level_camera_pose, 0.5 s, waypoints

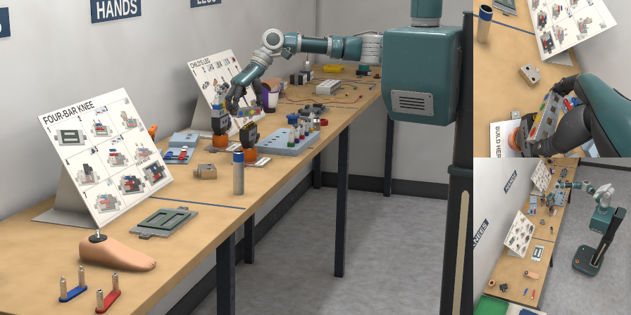R 30 452 2222, 0 100 -1, -84 -1 -55, 81, tips 15 -1 125, 23 95 126, 6 95 126, -10 43 56, -22 42 51. Base. Camera 1408, 0 26 96, 100 0 0
R507613805500600499416499445081t500500500i500500500m500500500r500500500l500500500 B500500500

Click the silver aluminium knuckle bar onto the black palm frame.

R508614808500600499462499407066t502526500i499485501m500487500l501498502
